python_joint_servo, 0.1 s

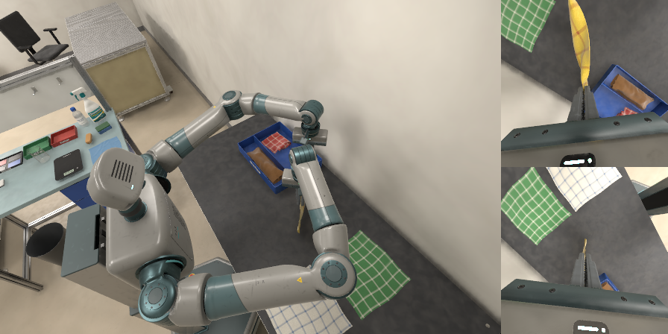R joints 95 20 -81 100 96 -100 26, 575 -34 283, 0 0 -100, -81 59 0, 3. L joints 97 24 -87 78 95 -97 -72, 701 138 284, 1 0 -100, -81 59 0, 3. Torso joints 749. Base. Camera 320 -497 1150, 12 63 -77, 93 -35 -13
right.servo_j([1.652, 0.350, -1.410, 1.737, 1.678, -1.739, 0.460])
right.gripper.move(0.003)
left.servo_j([1.699, 0.427, -1.512, 1.359, 1.650, -1.700, -1.256])
left.gripper.move(0.003)
torso.move(0.749)
base.move(0.000, 0.000, 0.000)

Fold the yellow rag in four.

right.servo_j([1.660, 0.379, -1.395, 1.684, 1.672, -1.771, 0.188])
right.gripper.move(0.005)
left.servo_j([1.716, 0.437, -1.504, 1.398, 1.672, -1.717, -1.037])
left.gripper.move(0.000)
torso.move(0.750)
base.move(0.000, 0.000, -0.001)
